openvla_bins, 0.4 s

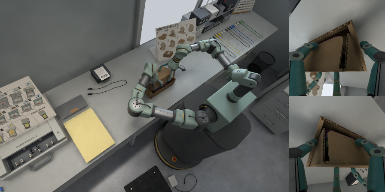R 177 -171 1346, -36 61 71, -75 27 -60, 108, tips 0 -62 147, 54 29 147, -56 31 146. L 69 -102 1298, 13 29 95, -74 67 -10, 118, tips 0 73 146, 55 -30 147, -56 -33 145. Base. Camera 1190, 12 -47 -87

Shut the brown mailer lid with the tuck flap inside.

128 131 130 146 128 124 184 128 138 129 125 126 128 132 126 128 130 129 130 130 114 141 174 128 121 129 125 130 128 132 131 129 128 128 128
